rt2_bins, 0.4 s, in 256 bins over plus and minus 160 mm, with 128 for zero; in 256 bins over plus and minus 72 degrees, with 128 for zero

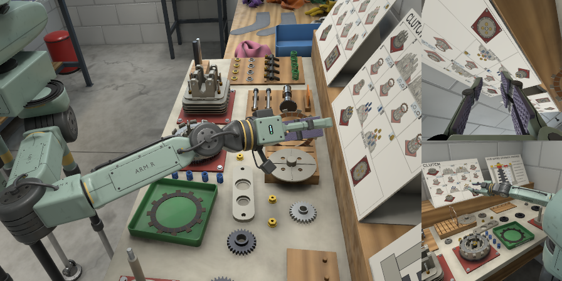R 920 -74 231, 93 37 -9, -32 65 -69, 37. Base. Camera 831 -716 691, -18 77 -61, 98 16 -9

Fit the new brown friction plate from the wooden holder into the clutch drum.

0 135 174 166 109 93 159 177 128 128 128
